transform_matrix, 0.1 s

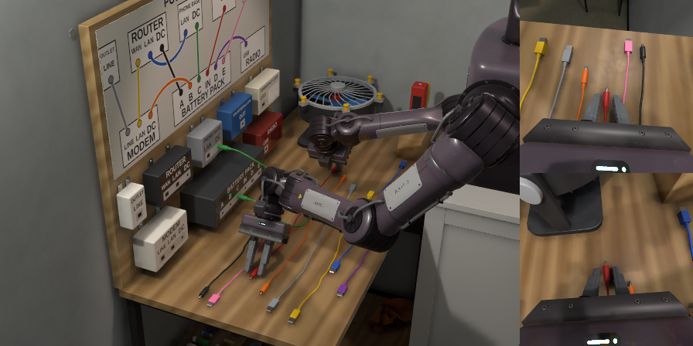R 542 -380 17, -1 -57 -82, -100 1 0, 23. L 547 152 17, 1 57 -82, 100 -1 0, 23. Base. Camera -55 1396 1085, 37 -78 -50, -91 -42 -1
right matrix: -0.002 -1.000 -0.007 0.542 -0.820 0.006 -0.572 -0.380 0.572 0.004 -0.820 0.017; gripper: 0.023
left matrix: 0.006 1.000 0.007 0.547 0.820 -0.009 0.572 0.152 0.572 0.003 -0.820 0.017; gripper: 0.023
base: 0.000 0.000 0.000

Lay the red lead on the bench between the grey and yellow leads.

right matrix: -0.002 -1.000 -0.006 0.542 -0.821 0.005 -0.571 -0.379 0.571 0.004 -0.821 0.015
left matrix: 0.006 1.000 0.009 0.546 0.821 -0.010 0.570 0.152 0.571 0.004 -0.821 0.015
